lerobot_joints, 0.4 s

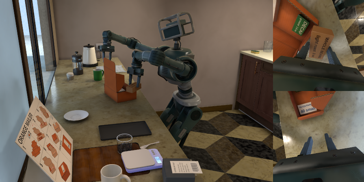R joints 108 44 -84 79 108 -99 -67, 524 -228 229, 7 24 -97, 96 26 13, 40. L joints 118 32 -103 120 -77 87 128, 372 111 128, 14 13 -98, -68 73 0, 56. Torso joints 374. Base. Camera 704 1746 692, -20 -92 -34, -98 21 0
{"right_j1.pos": 107.8, "right_j2.pos": 44.2, "right_j3.pos": -84.0, "right_j4.pos": 79.0, "right_j5.pos": 108.0, "right_j6.pos": -98.6, "right_j7.pos": -66.6, "right_grip.pos": 36, "left_j1.pos": 118.4, "left_j2.pos": 32.0, "left_j3.pos": -103.3, "left_j4.pos": 120.5, "left_j5.pos": -76.9, "left_j6.pos": 87.1, "left_j7.pos": 127.5, "left_grip.pos": 51, "t1.pos": 373.8, "forward.pos": 0.0, "left.pos": 0.0, "turn_left.pos": 0.0}

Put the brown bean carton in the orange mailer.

{"right_j1.pos": 107.8, "right_j2.pos": 44.2, "right_j3.pos": -84.0, "right_j4.pos": 79.0, "right_j5.pos": 108.0, "right_j6.pos": -98.6, "right_j7.pos": -66.6, "right_grip.pos": 36, "left_j1.pos": 114.5, "left_j2.pos": 15.3, "left_j3.pos": -100.2, "left_j4.pos": 106.0, "left_j5.pos": -79.8, "left_j6.pos": 85.6, "left_j7.pos": 114.6, "left_grip.pos": 50, "t1.pos": 373.8, "forward.pos": 0.0, "left.pos": 0.0, "turn_left.pos": 0.0}
